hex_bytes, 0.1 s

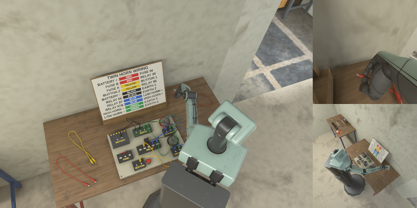R 192 1537 1128, -44 88 18, 37 0 93, 0, tips 22 42 128, 25 65 131, 8 53 80, -13 50 71. Base. Camera 1574, 2 83 56, 100 -3 0

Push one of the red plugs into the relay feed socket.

80F7FC7AB7E27E1800FFA7FD80F7F48027F47F980080080080080D801800800800
